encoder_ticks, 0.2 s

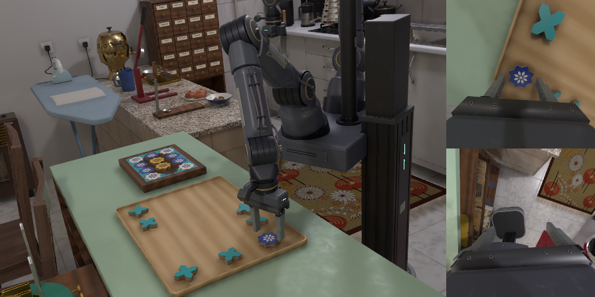R joints -4 9 11 102 -22 76 21, 396 -202 317, 0 0 -100, 0 -100 0, 110. L joints 95 32 -23 97 32 39 -49, -96 602 42, 0 0 -100, 100 -6 0, 67. Torso joints 531. Base. Camera -731 1443 694, 62 -69 -36, -77 -63 -11
2002,2152,2169,3203,1801,2911,2289,110,3135,2412,1792,3151,2415,2488,1488,67,531,0,0,2048

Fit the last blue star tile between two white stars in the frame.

2002,2152,2169,3203,1801,2911,2289,110,3141,2429,1802,3149,2426,2472,1479,67,531,0,0,2048
